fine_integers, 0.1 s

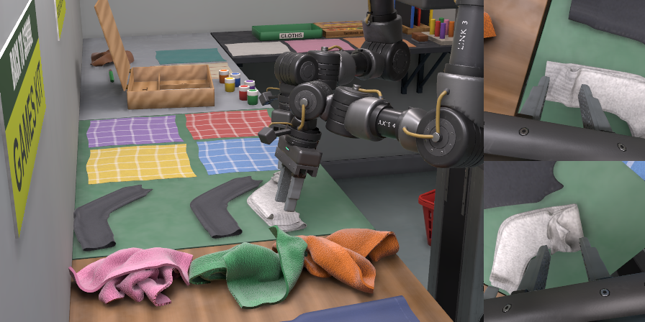R 296 -108 862, 10 10 -99, -69 -71 -14, 41. L 353 84 854, 24 2 -97, 10 -99 1, 40. Base. Camera 705 1404 1437, -18 -92 -34, -98 20 -1
29562,-10813,86197,-27844,11382,-836,4065,35278,8405,85445,-31070,-1629,-3881,4046,0,0,0

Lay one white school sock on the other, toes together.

29510,-10869,86141,-27742,11339,-912,4065,35287,8405,85444,-31069,-1629,-3881,4046,-4,0,-5
